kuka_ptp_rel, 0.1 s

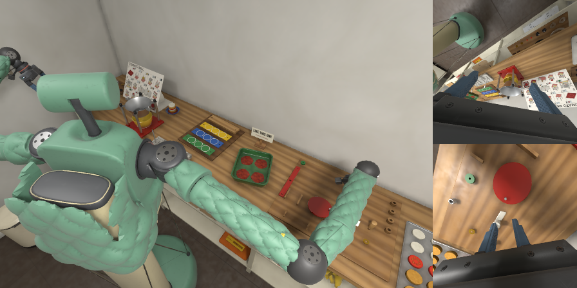R joints 101 122 -102 90 -95 87 -139, 227 -1008 154, 1 1 -100, 95 30 1, 32. L joints 110 99 -89 110 117 -97 -56, 519 638 424, 12 -41 -91, 96 28 0, 110. Torso joints 761. Base. Camera -454 -516 1098, 70 13 -70, 17 -99 -1

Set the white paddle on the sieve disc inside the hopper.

R: PTP_REL {A1 0.05, A2 -0.59, A3 -0.22, A4 -2.37, A5 0.20, A6 -0.07, A7 -1.37}
L: PTP_REL {A1 0.02, A2 -0.03, A3 0.03, A4 -0.03, A5 0.02, A6 -0.05, A7 0.03}
